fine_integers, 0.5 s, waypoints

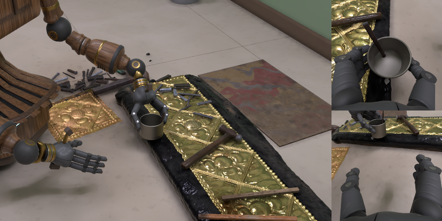R 427 -88 149, 47 76 -45, 85 -53 -1, 126, tips 0 -76 144, 23 74 146, 0 74 146, -23 74 146. L 545 190 128, 52 -59 -62, -75 -67 1, 83, tips 0 55 145, 23 -45 147, 0 -45 147, -23 -43 147. Camera 1115 -1171 1136, -30 79 -54, 94 35 0
42728,-8796,14937,-20258,-11182,-12346,12610,0,-7641,14445,2303,7356,14648,0,7387,14636,-2303,7392,14642,54472,19001,12798,23202,-10343,11218,8275,0,5515,14498,2303,-4475,14673,0,-4529,14671,-2303,-4329,14665

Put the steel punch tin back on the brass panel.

42697,-8880,14923,-20291,-11265,-12392,12610,0,-7669,14477,2303,7395,14633,0,7426,14621,-2303,7379,14632,57611,27671,12798,24147,-9108,11718,6795,0,4084,14547,2303,-3509,14581,0,-3559,14591,-2303,-3620,14584
